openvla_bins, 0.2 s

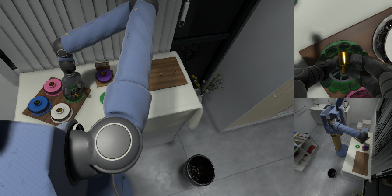R -464 -37 1091, -18 55 81, -71 50 -50, 24, tips 0 -24 176, 15 23 178, -15 23 178. Base. Camera 1908, 7 -51 -86

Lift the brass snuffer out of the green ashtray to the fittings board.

128 128 128 128 128 128 41 128 128 128 128 128 128 128 128 128 128 128 128
